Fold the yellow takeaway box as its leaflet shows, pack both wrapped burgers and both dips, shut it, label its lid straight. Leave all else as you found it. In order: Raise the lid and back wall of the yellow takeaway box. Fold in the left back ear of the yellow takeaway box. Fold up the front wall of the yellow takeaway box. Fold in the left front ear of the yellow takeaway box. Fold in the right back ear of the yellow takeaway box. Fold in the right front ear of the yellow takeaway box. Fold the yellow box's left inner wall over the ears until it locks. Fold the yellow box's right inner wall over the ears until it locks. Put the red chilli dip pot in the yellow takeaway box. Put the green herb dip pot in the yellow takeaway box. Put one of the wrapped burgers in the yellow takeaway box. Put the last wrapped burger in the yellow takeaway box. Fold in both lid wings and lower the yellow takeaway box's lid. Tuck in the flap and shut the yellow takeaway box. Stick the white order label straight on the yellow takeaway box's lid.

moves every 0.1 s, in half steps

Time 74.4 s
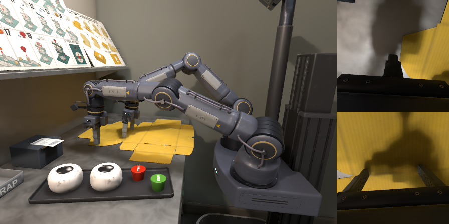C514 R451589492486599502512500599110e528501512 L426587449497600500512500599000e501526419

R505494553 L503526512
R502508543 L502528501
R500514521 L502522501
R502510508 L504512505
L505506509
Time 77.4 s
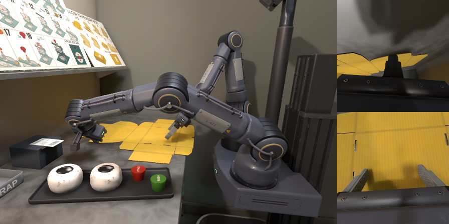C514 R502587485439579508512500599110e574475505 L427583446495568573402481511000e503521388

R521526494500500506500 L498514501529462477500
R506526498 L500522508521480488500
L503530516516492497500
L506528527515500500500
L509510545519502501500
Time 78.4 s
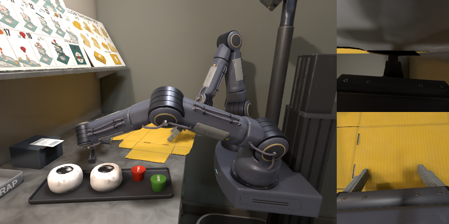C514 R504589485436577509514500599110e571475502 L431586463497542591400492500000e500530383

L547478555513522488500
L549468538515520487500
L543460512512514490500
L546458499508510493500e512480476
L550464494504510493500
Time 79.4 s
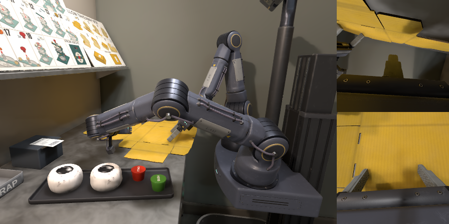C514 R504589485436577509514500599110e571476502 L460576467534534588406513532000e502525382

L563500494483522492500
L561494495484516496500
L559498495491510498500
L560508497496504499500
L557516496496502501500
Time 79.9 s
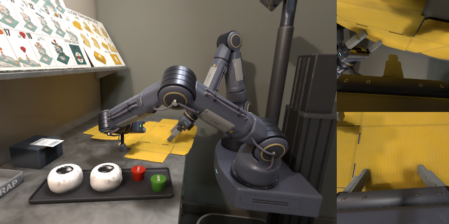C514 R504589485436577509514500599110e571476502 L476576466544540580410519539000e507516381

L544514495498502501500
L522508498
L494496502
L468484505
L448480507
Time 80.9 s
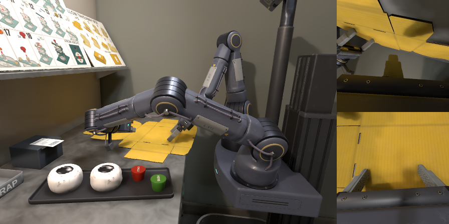C514 R504589485437577509514500599110e571475502 L462577466545541580411519540000e501524387

L473514493
L479514485
L480516475499498502500
L479518458497494505500
L483520449498492507500
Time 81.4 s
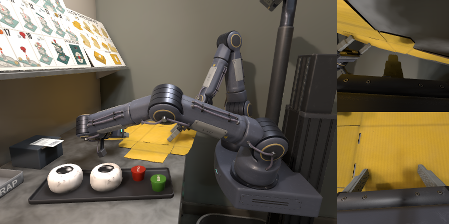C514 R504589485437577509514500599110e571475502 L456580461542542580410518539000e499529387

L488520445498490509500
L496516457498490507500
L500508477497494505500
hold
hold
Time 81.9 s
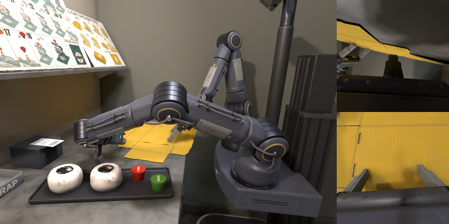C514 R504589485436577509514500599110e571476502 L455584452535545582406514533000e502526380

hold
hold
L499500502
hold
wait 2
R495484506501498496460 L485486492
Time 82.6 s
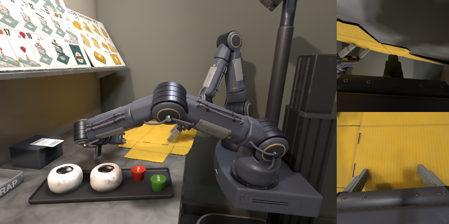C514 R504589485437577509514500599110e571475502 L454584452535545582407514533000e502527381

R493456512502500493460 L470474484
R485454534508504485460 L470472482
R485478554517508474460e497502532 L475478484
R478492569522512469460e470506519 L475484484
R475494586526516461460 L471490486493496506500
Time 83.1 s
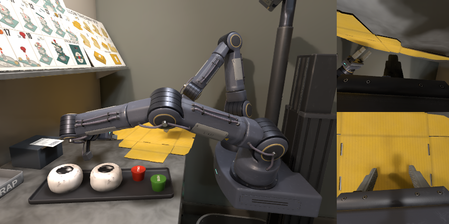C514 R499582497454586524520484597070e575475510 L446578447535546582406514532000e499531383

R474494595527516457460 L472498489485492513500
R471494602522514460460 L470504490478488519500
R471496600510510470460 L472508491475486522500
R468500603496506480461 L470510490473486522500
R464502606485504490500 L470512490473486522500
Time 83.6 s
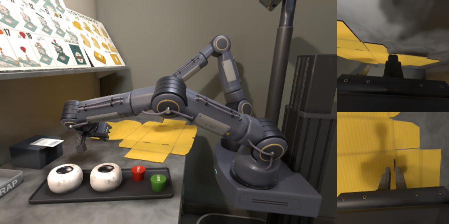C514 R491581524484593534522470593002e563479512 L437580444516567573402502520000e502523385

R462502605479504494500 L470514490475486522500
R463502600479502494500 L470510490476486524500
R462506599479502494500 L468510489475486522500
R465510594482502495500 L470510490475486522500
R465522573 L469510488475486522500
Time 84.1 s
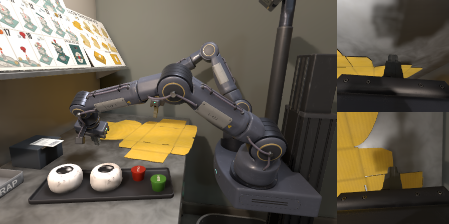C514 R480584551490598517523486596000e554486525 L428583442492583556401485508000e506515390

R470532546498500501500 L474508489477488521500
R481536520 L483504492485492513500
R489532505
R488518487
R483506476500500500500
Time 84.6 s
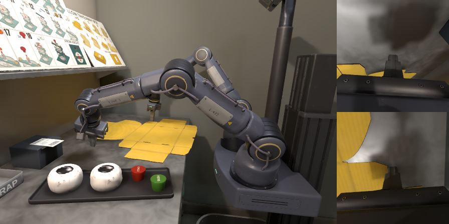C514 R476591554490598517523486596000e546491528 L425584441484586548402479505000e508511393

R478500469
R478500469
R476500467
R476500469
R479500471
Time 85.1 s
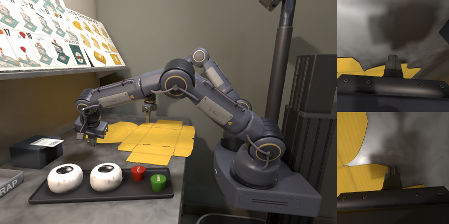C514 R470591547490598517523486596000e542493524 L425584441484586548402479505000e508511393

R481494472
R492472481
R511454486502500501540
R532460461509498504540
R550476429516498506540
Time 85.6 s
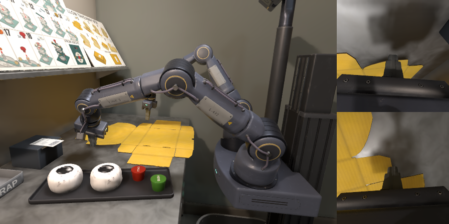C514 R471584538488597521523482596006e545489520 L425584441484586548402479505000e508511393

R560488412519498507540
R563492409521498506540
R564494404521496506540
R564494404519496507540
R560496405512500513540
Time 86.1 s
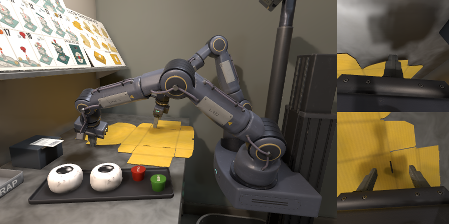C514 R488582513481591537522467592078e558480506 L425584441484586548402479505000e508511393

R561500401504500522539
R557504402489502534500
R556508400479502542500
R553510403474502545500
R550510408475502543500
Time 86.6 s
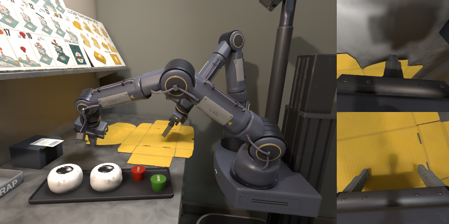C514 R502584487451583527531488594110e573475497 L425584441484586548402479505000e508511393

R540516430480502531500
R523522458487502518500
R511528480493502510500
R505532494
R502522499
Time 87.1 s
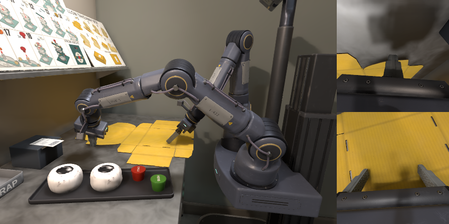C514 R506589478439577521533500595110e577476482 L425584440484586548402479505000e508511393

hold
R502514501499500496500
hold
hold
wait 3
L502496499
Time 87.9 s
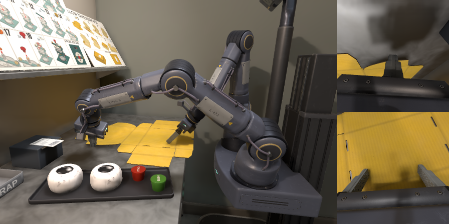C514 R506589478439576521533500595110e577476482 L425584440484586548402479505000e507511393

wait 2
L502498501
hold
L500502506
L497516518
L495526526
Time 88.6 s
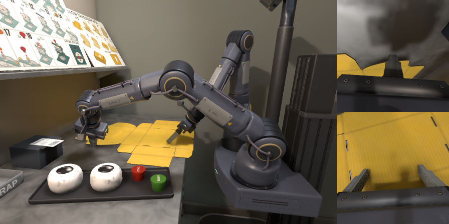C514 R506589478439577521533500595110e577476482 L425586443484586548402479505000e507512394

L497528524
L501520516
L504508513
L502496514504502501500
L501488512513504500500
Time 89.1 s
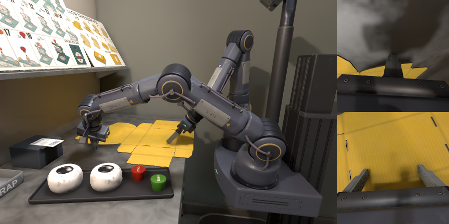C514 R506589478439576521533500595110e577476482 L425589447484585550403478506000e505515396

L501480512523504500500
L501478516529506500500
L501480518537502498500
L504488520542490486500e487536450
L504496520546486480500e486544452
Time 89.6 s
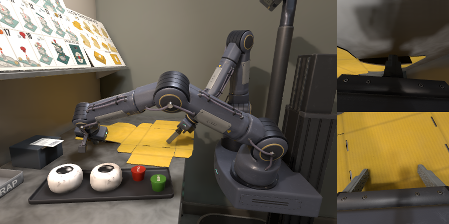C514 R506589478439577521533500595110e577476482 L425585450487567573401484498000e503520386

L502500522546494487500e486554458
L500502521537500498500
L499500511519502501500
L501498504
hold
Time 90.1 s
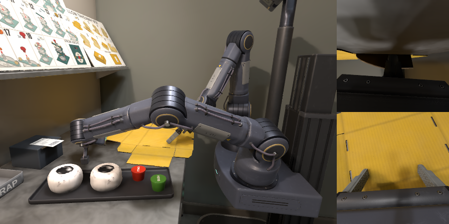C514 R506589478439577521533500594110e577476482 L425586453489550586401488494000e501529380

hold
L509498510510504499500
L518498518518508497500
L528498533515512494500
L539494549510516491500
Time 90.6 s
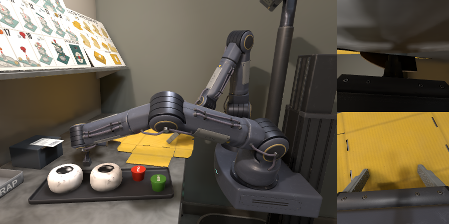C514 R506589478439577522533500594109e578476482 L428585457495542591400491499000e500532379

R501516502 L547486555511520488500
L548476544513522486500
L548464528513518488500
L548456515510512493500
L554458505507510494500
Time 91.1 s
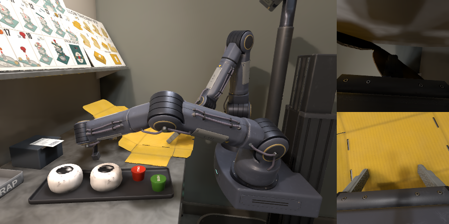C514 R506589479440577522534500594110e578476482 L439578464511533594401500512000e500532380

L561468501504514491500
L566478497500518487500
L572488496498522486500
L572502496492526486500
L574512495487530485500
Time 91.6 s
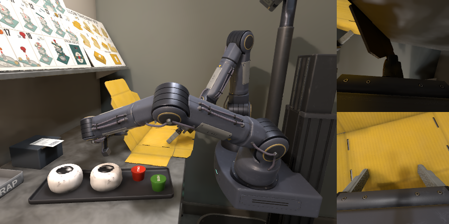C514 R506589479440577522534500594110e577476482 L455575462531532589405511529000e503527378

L572506496484528488500
L570498496482524495500
L568502497485516498500
L568506497490508501500
L566514497494504500500
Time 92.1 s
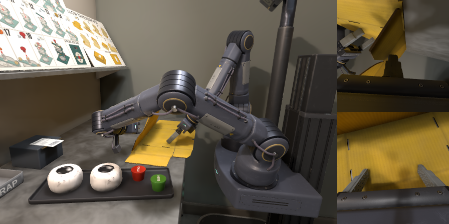C514 R506589479440577522534500594110e577476482 L472576461543540581410518539000e506519378

L562516497
L541512496
L513502500e502502491
L487490504
L462482507
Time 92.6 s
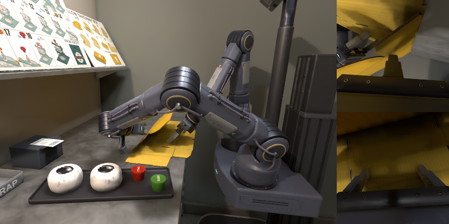C514 R506589479440577522534500594110e577476482 L475576461544541580410519540000e508517375

L445486506
L438494503
L443504504
L452512501
L462516499
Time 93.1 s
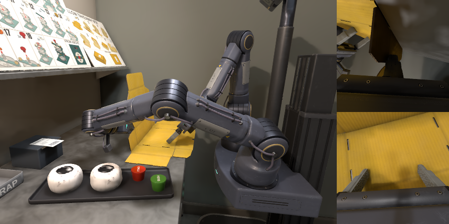C514 R506589479440577522534500594110e577476482 L461576461545541580411519540000e502525383

L469516494
L478514490
L482514480
L479516464499496504500
L479518450498492507500
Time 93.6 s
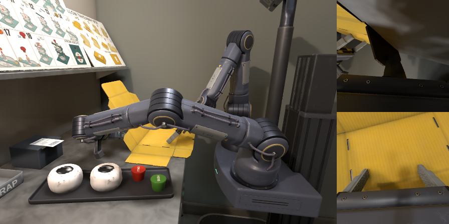C514 R506589479440577522534500594110e577476482 L455580455542542580409518539000e499531384

L486518446496490509500
L494520450496490509500
L498512471
L499504490
hold
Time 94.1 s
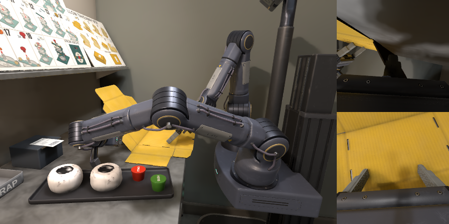C514 R506589479440577522534500594110e577476482 L453584447536545582407514534000e502529377

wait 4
L501500502
hold
hold
hold
L509508510498492513500
L521512515495486524500
L533494507494486531500
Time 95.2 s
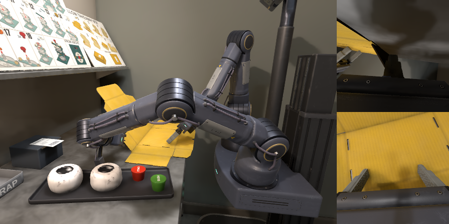C514 R506589479440577522534500594110e577476482 L455584448525550583404503527000e505524374

L549482504496490530500
L557476510497492534500
L557478523499492538500
L551480539496494543500
L549480552494496543500
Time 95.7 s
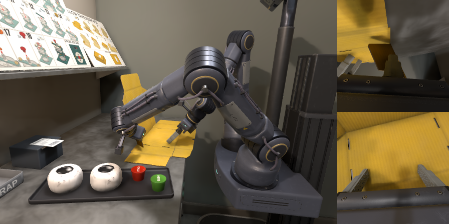C514 R507589479440577522535500594110e577476482 L467578452500557582406471520000e521505366

L540490551489500547500
L532500553484504546500
L521510558476512547500
L509518560468520549500
L498528559461528551500
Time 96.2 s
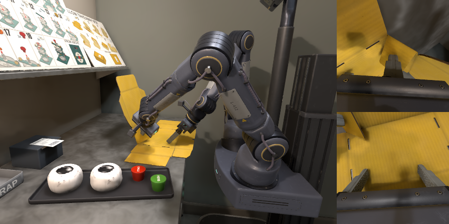C514 R507589479440577522535500594110e577476482 L473580466480568570430440538000e526496374

L492530550460530549500
L492520531474520533500
R498510501499494496460 L498506509487512518500
R493492506502484493460 L509494474481526528500
R487472512507470488460 L521484452468546549500
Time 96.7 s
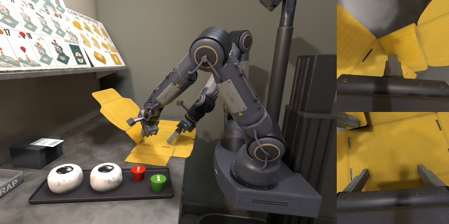C514 R506588479441578520528497596110e577476484 L473582468472575559463434566000e528491386

R481470522515454481500 L526480447462554557500
R479484529520442477500e481496599 L532482451460558557500
R476498532522436477460e467504595 L545492468462558547500
R476500532522438477460e469512588 L561498488464556533500
R478502533520440477470e473516579 L575502501461556524500
